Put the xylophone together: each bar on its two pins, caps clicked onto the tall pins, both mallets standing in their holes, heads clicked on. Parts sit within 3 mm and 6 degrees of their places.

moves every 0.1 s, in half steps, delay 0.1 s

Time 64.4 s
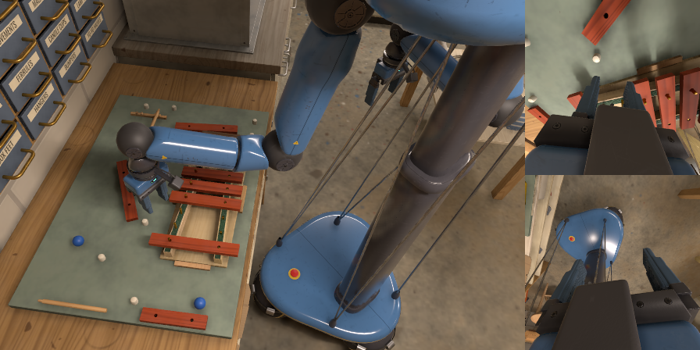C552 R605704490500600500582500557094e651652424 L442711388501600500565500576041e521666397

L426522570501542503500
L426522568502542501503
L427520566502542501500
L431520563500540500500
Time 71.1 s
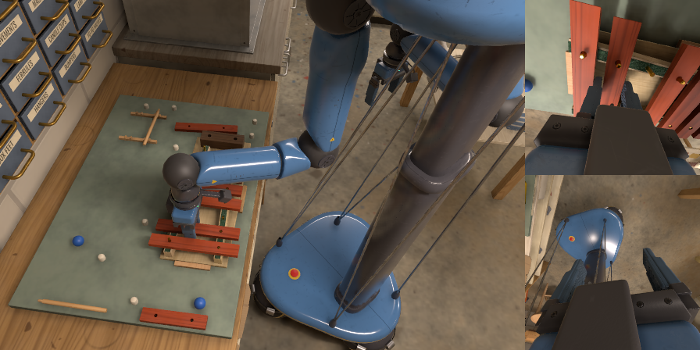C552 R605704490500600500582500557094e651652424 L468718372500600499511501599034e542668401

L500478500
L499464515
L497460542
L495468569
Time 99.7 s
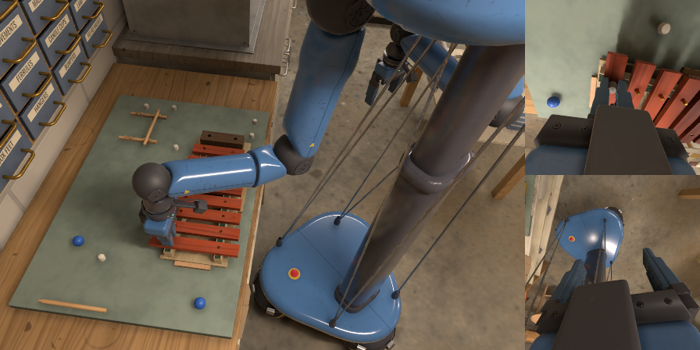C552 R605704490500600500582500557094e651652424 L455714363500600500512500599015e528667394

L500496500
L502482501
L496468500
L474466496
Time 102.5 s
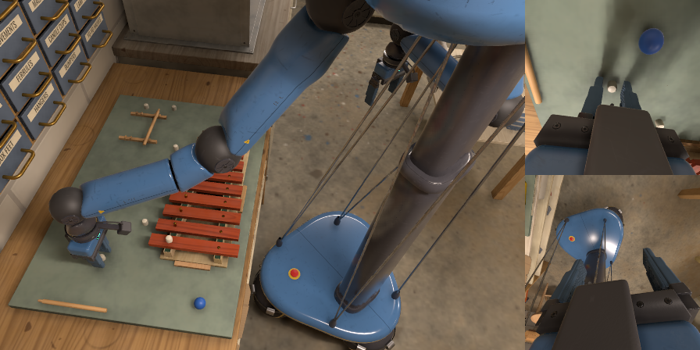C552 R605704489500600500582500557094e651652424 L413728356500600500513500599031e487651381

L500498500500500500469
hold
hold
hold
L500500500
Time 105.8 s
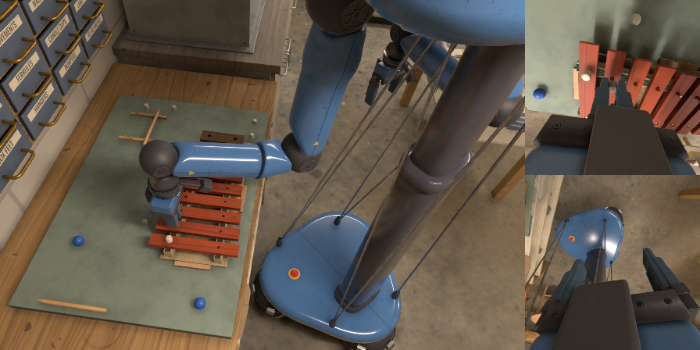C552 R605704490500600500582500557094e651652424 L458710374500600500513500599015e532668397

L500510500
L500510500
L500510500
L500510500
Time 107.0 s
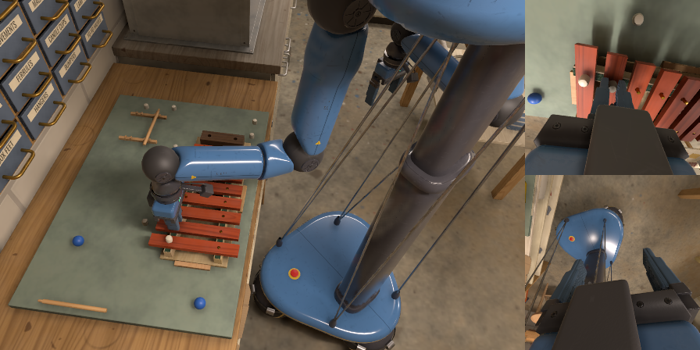C552 R605704490500600500582500557094e651652424 L458714374500600500513500599015e533668397

hold
hold
hold
L500502500500500500510
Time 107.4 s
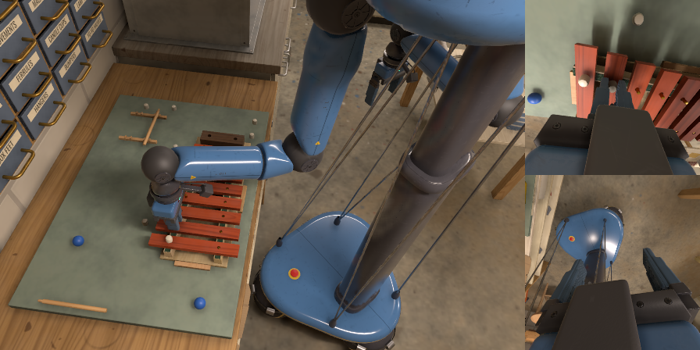C552 R605704490500600500582500557094e651652424 L458714374500600500513500599015e533668397

L502502501500500500508
hold
hold
L500498500
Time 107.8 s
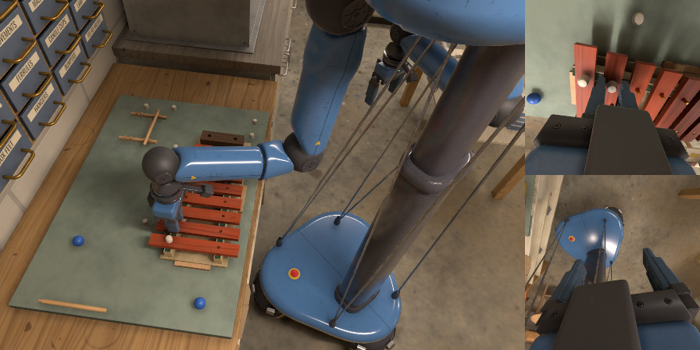C552 R605704489500600500582500557094e651652424 L458714374500600500513500599025e533668397

L500486500
L497472501
L485468505
L468472511500500500505
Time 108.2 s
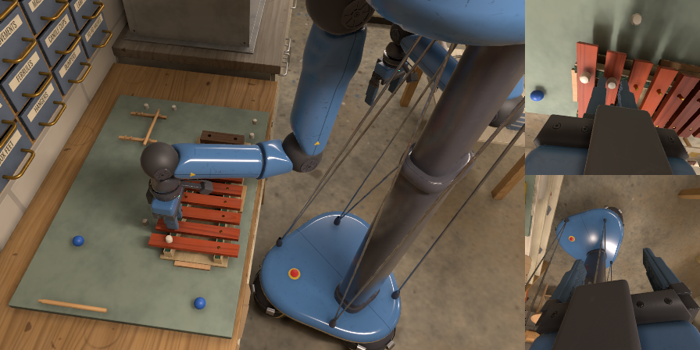C552 R605704490500600500582500557094e651652424 L457710374500600500513500599023e533668397

L443494521
L423522528501498498507
L420540529
L428548526
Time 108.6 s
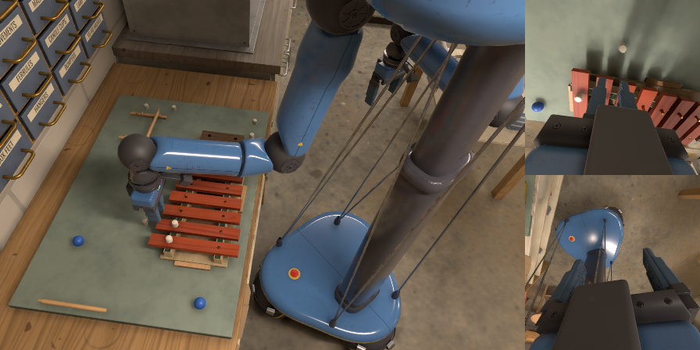C552 R605704490500600500582500557094e651652424 L444711379500600500512500599028e522667395

L450544517
L477532508
L495520502
L500508500
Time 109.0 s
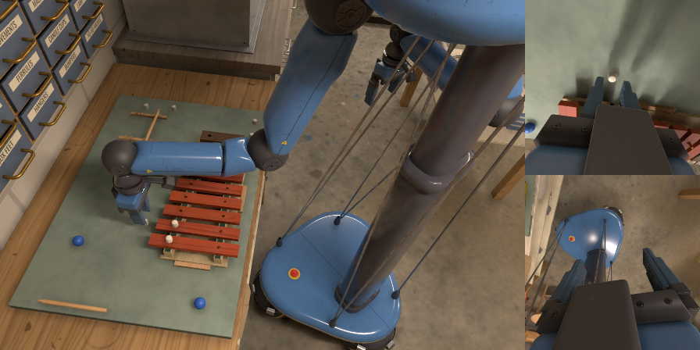C552 R605704490500600500582500557094e651652424 L435720382501600500512500599030e513665395

L500502500
hold
hold
L500508500
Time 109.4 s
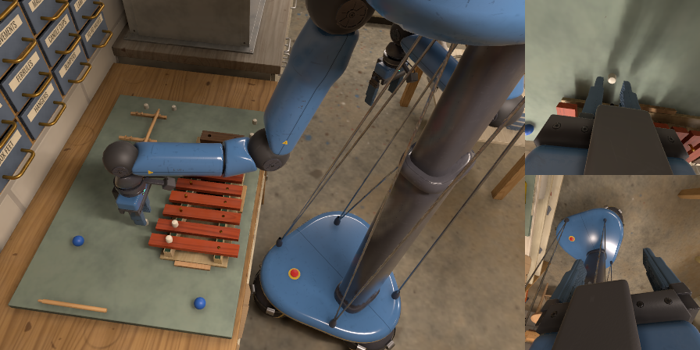C552 R605704490500600500582500557094e651652424 L435721382500600500512500599030e514665395

L500516500
L500524500
L498526499
L500522500
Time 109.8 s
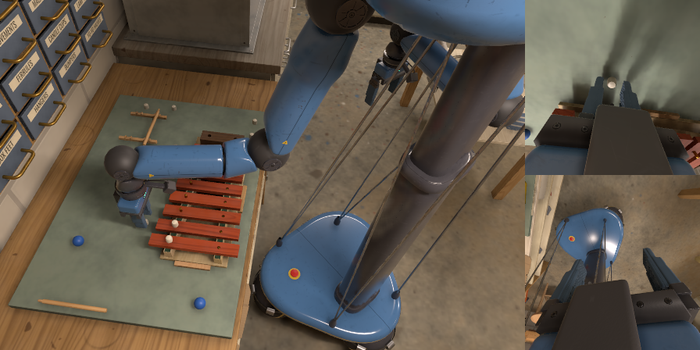C552 R605704490500600500582500557094e651652424 L435725382500600500512500599030e513665395

L500516500
hold
hold
L500500500500502500470
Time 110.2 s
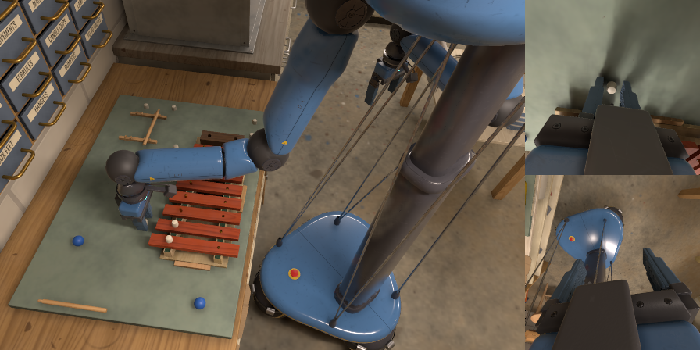C552 R605704490500600500582500557094e651652424 L435728382500600500512500599030e513665395

hold
hold
hold
hold
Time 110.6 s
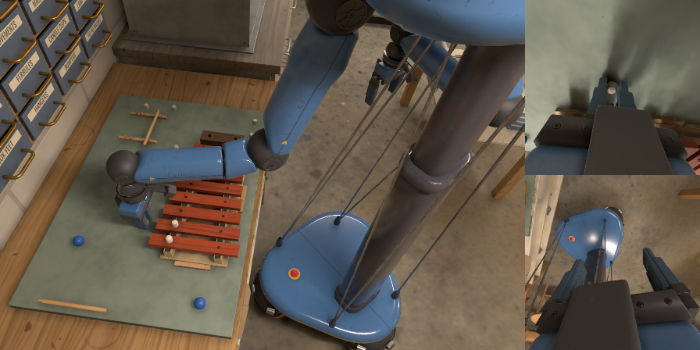C552 R605704490500600500582500557094e651652424 L435728382500600500513500599016e513665395

hold
L500496500
L501484498
L504470500
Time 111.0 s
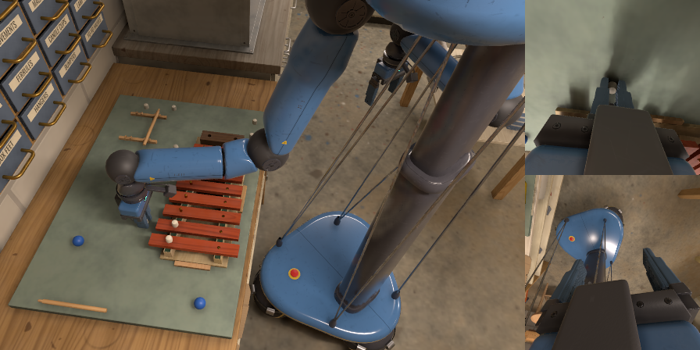C552 R605704490500600500582500557094e651652424 L435727382500600500513500599015e513665395

L515446501
L528426505
L552424505
L573434507
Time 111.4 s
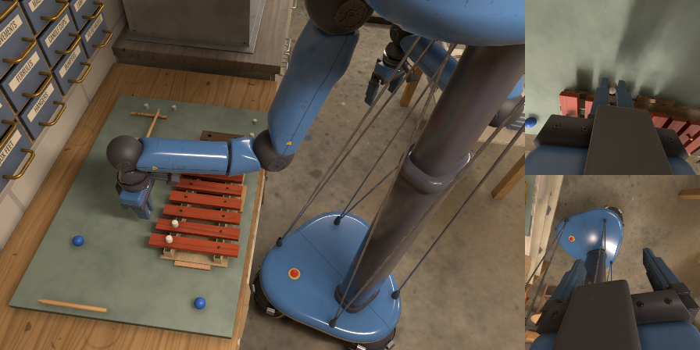C552 R605704489500600500582500557094e651652424 L439714383500600500513500599015e516665395

L584454509
L584472509
L562492507
L535506505
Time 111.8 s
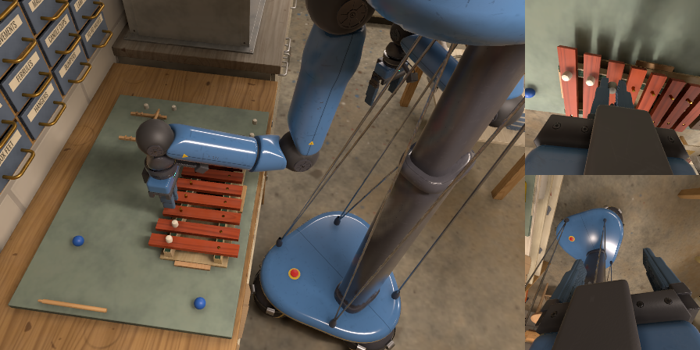C552 R605704490500600500582500557094e651652424 L456705384500600500513500599015e531668397

L515510501
hold
L500502500
L500502500
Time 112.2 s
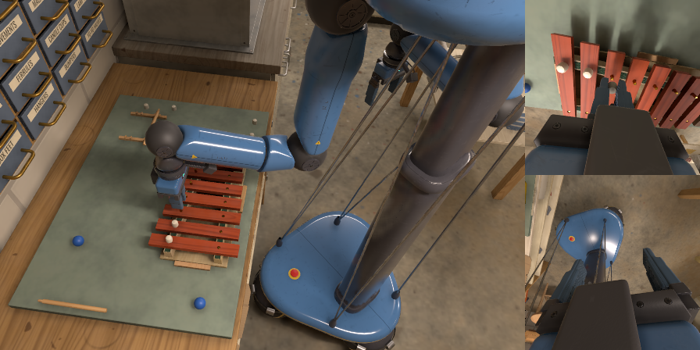C552 R605704490500600500582500557094e651652424 L459707385500600500513500599015e535668398

hold
hold
hold
L500504500
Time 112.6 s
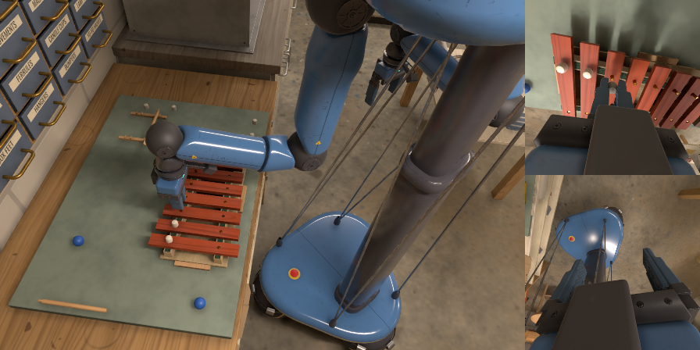C552 R605704490500600500582500557094e651652424 L459707385500600500513500599015e535668398

L500508500
L500508500
L500508500
L500510500
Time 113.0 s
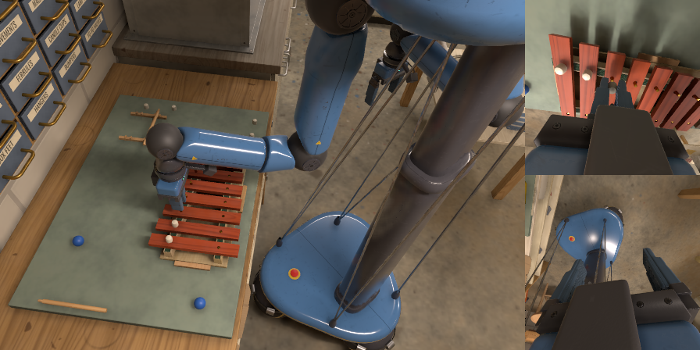C552 R605704490500600500582500557094e651652424 L459709385500600500513500599015e536668398

L500510500
L502510501
L502510501
L500510500
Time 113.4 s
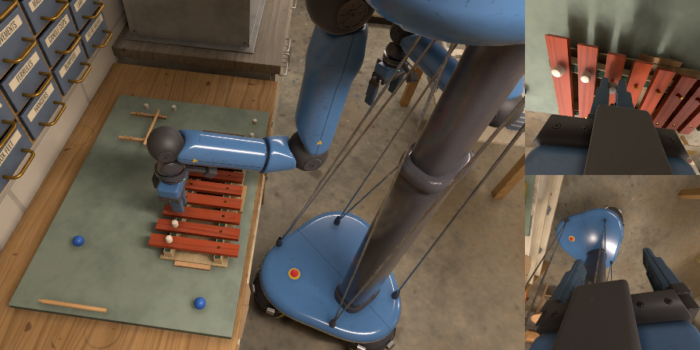C552 R605704490500600500582500557094e651652424 L459711385500600500513500599015e536668398

L500508500
L500508500
L500510500
L500510500
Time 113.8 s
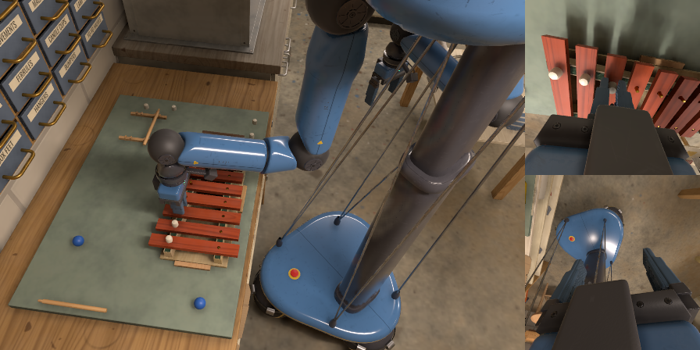C552 R605704490500600500582500557094e651652424 L459713385500600500513500599015e537668399

L500510500
L500510500
L500512500
hold
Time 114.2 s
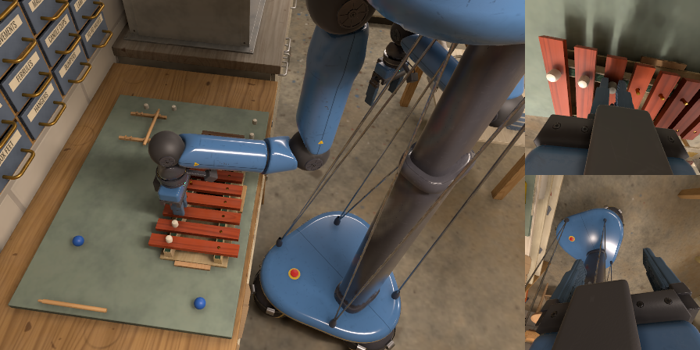C552 R605704490500600500582500557094e651652424 L459714385500600500513500599015e537668399

L498502499500500500500
L500502500
hold
hold
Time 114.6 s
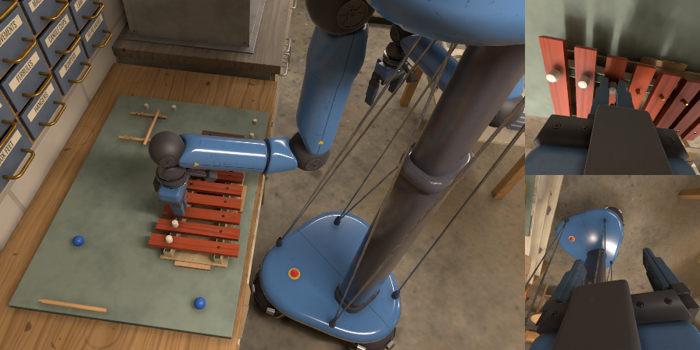C552 R605704490500600500582500557094e651652424 L459714385500600500513500599015e537668399

hold
hold
L500502500500500500510
L500502500500500500508
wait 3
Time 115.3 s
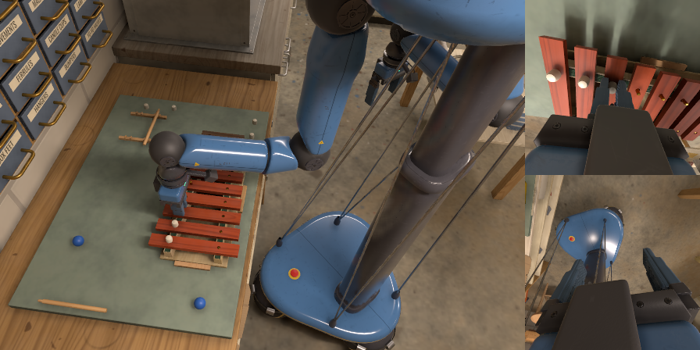C552 R605704490500600500582500557094e651652424 L459714385500600500513500599015e537668399

L500500500
hold
L502490501
L502476501
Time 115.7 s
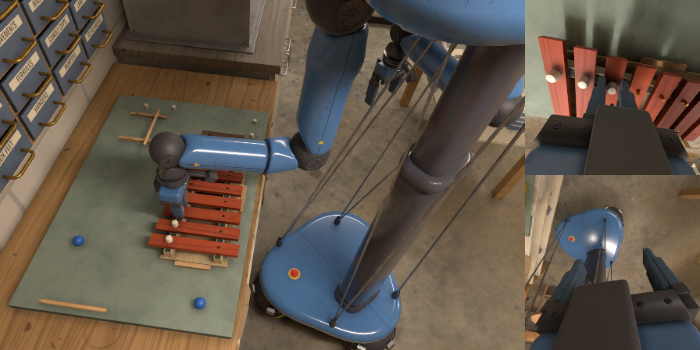C552 R605704490500600500582500557094e651652424 L459714385500600500513500599023e537668399

L496458505
L491442512
L481454527
L469484548501498498503
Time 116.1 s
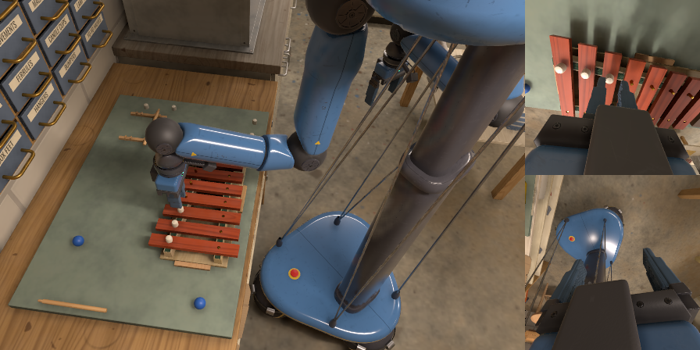C552 R605704489500600500582500557094e651652424 L458705387499600500513500599023e535668398

L461512567
L458524580500500500504
L461530590
L466530594
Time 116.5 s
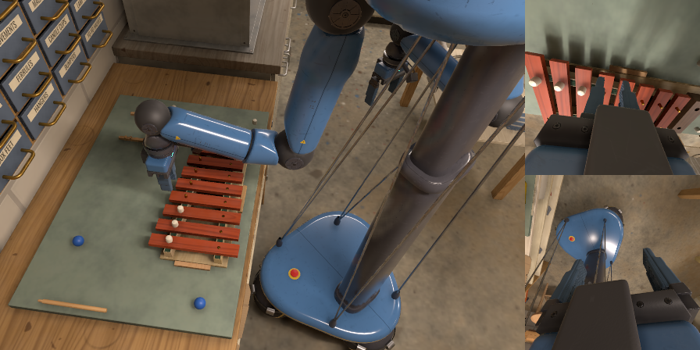C552 R605704489500600500582500557094e651652424 L450707402500600499512500599027e528667399

L474528595
L481528598
L487526600
L493526600502500501503
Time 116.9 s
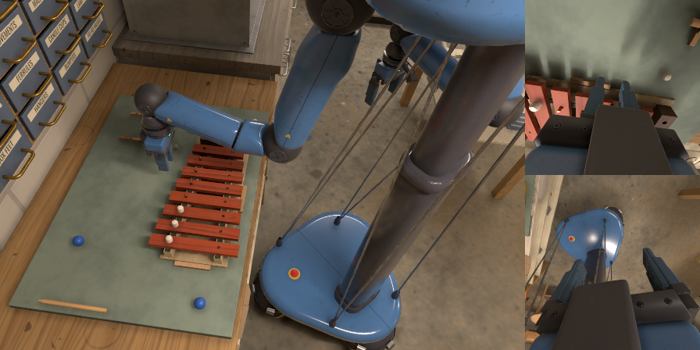C552 R605704490500600500582500557094e651652424 L445714423500600499512501599027e521666402

L500526599
L506524595
L507518576
L505510549
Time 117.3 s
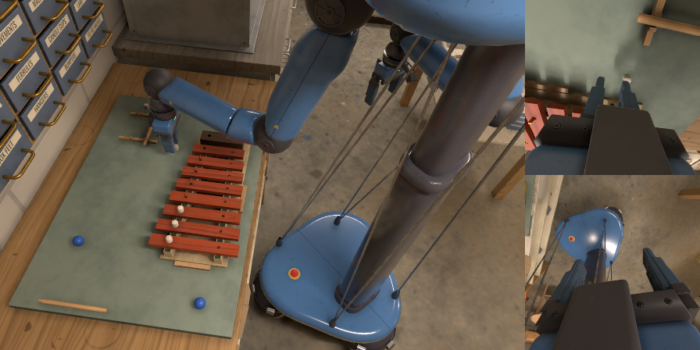C552 R605704490500600500582500557094e651652424 L445719444500600499512501599030e517665408

L503508525
L501506509
hold
L500500500
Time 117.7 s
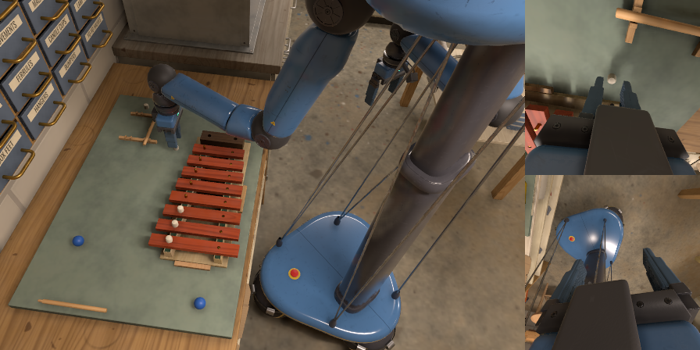C552 R605704490500600500582500557094e651652424 L446721449500600500512500599030e515664411

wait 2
L500502500
L501514498
L501526498
L501530498
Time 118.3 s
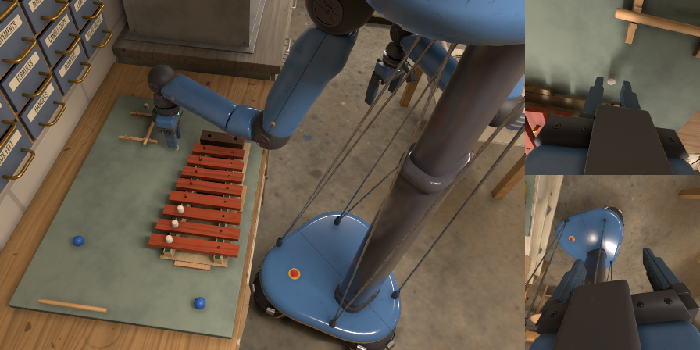C552 R605704490500600500582500557094e651652424 L446722449500600500512500599030e515664411

L500526500
L500514500
hold
hold
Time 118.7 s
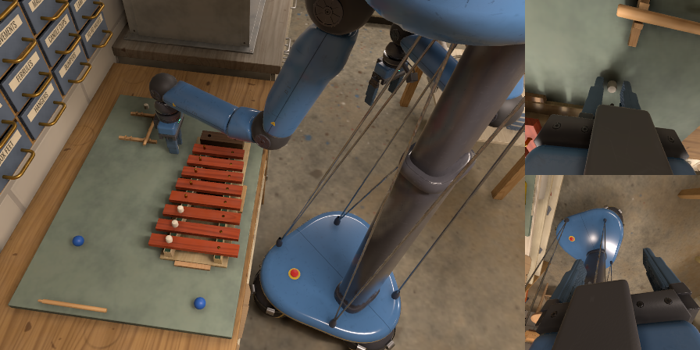C552 R605704490500600500582500557094e651652424 L446727449500600500512500599030e515664411

L500500500500500500470
hold
hold
hold
hold
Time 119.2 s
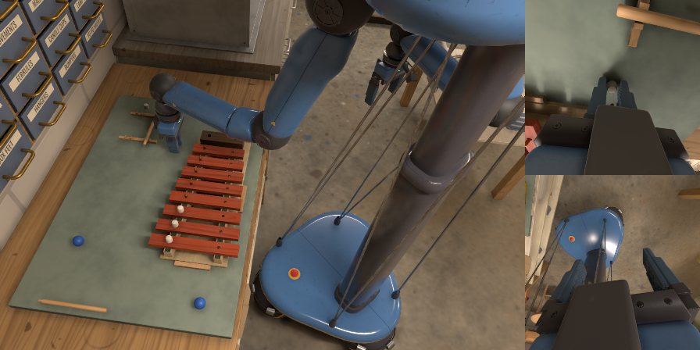C552 R605704490500600500582500557094e651652424 L446728449500600500512500599016e515664411

hold
L501490498
L501476498
L505460482
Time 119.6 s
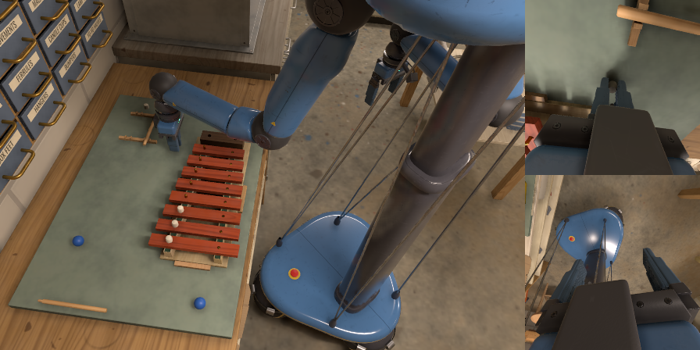C552 R605704490500600500582500557094e651652424 L446726449500600500512500599015e516664411

L512442458
L522440433
L526452416
L530464405
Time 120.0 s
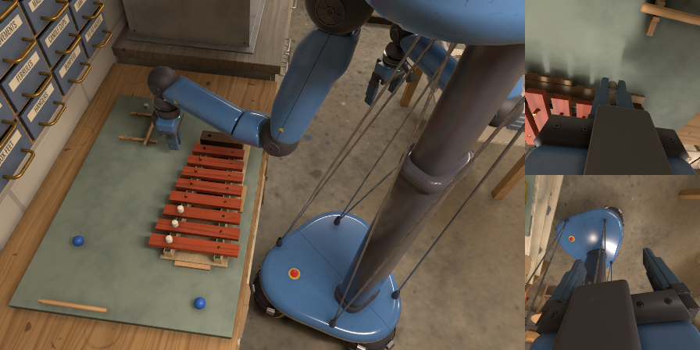C552 R605704490500600500582500557094e651652424 L449714438500600501512500599015e520666407

L531472398
L531478398
L531480398
L530482400
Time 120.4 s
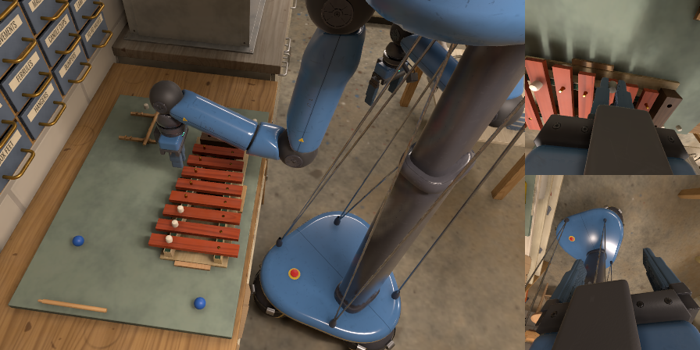C552 R605704489500600500582500557094e651652424 L456708414500600501512499599015e533668399

L529482404
L525490419
L516502446
L509508471
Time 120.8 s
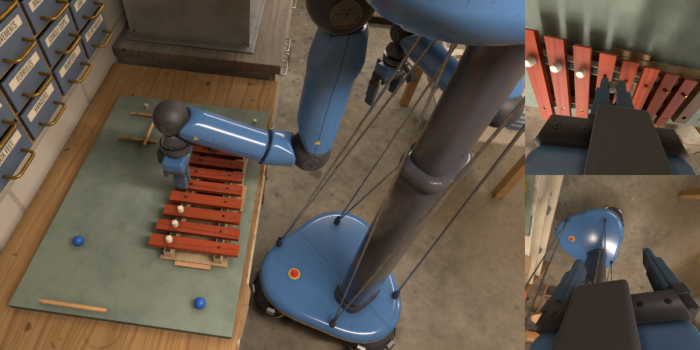C552 R605704489500600500582500557094e651652424 L461705398500600501512499599015e537668399

L502508490
hold
hold
hold
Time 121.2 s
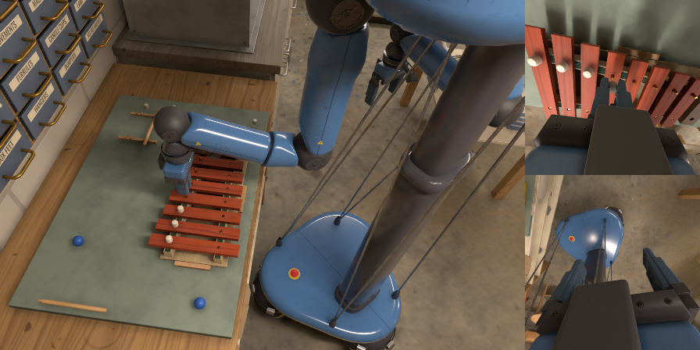C552 R605704490500600500582500557094e651652424 L462707395500600500512500599015e539668399

hold
L500504500
L500508500
L502510501
L503510499
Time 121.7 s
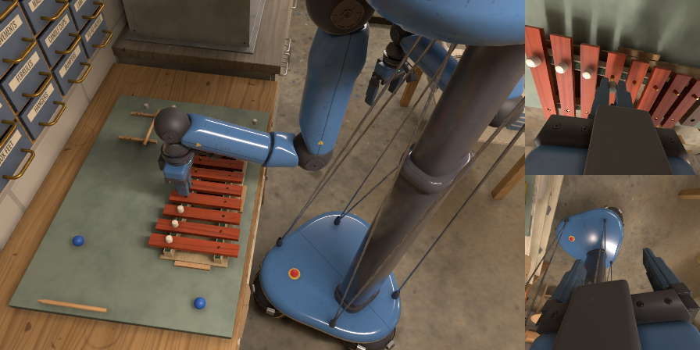C552 R605704490500600500582500557094e651652424 L462708395500600500512500599015e539668399

L501510498
L500510500
L500510500
L500510500
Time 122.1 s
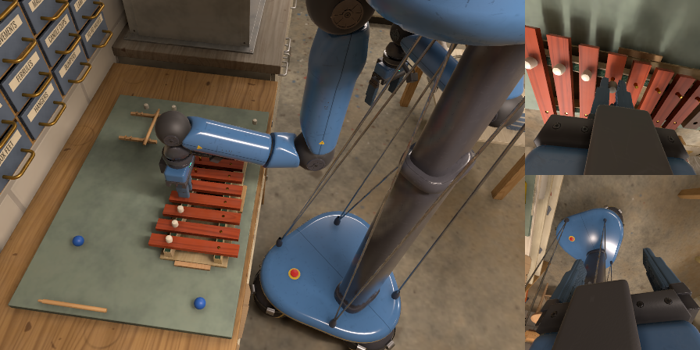C552 R605704489500600500582500557094e651652424 L462710395500600500512500599015e540668399

L500510500
L500510500
L500510500
L500510500
